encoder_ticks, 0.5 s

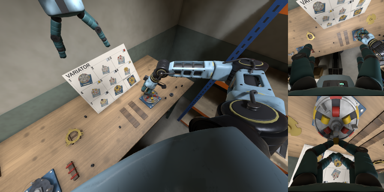R joints 63 69 -82 116 -106 56 90, 465 -220 99, 27 29 -92, -74 67 0, 9, tips 18 -12 130, 19 13 131, -19 6 130, -19 -6 130. L joints 137 1 -115 59 -39 98 -39, 472 -4 454, 0 0 -100, 0 -100 0, 112, tips 19 66 131, 19 -66 131, -19 -66 131, -19 66 131. Torso joints 781. Base. Camera 117 -34 619, 49 -25 -83, -45 -89 0
2765,2838,1120,3367,841,2681,3068,9,18,-12,130,19,13,131,-19,6,130,-19,-6,130,3604,2063,741,2720,1599,3164,1601,112,19,66,131,19,-66,131,-19,-66,131,-19,66,131,781,0,0,2048

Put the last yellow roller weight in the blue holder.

2769,2827,1078,3349,821,2646,3079,0,18,-6,128,19,4,128,-19,-2,127,-19,2,127,3604,2063,741,2721,1599,3163,1601,112,19,66,131,19,-66,131,-19,-66,131,-19,66,131,782,0,0,2048
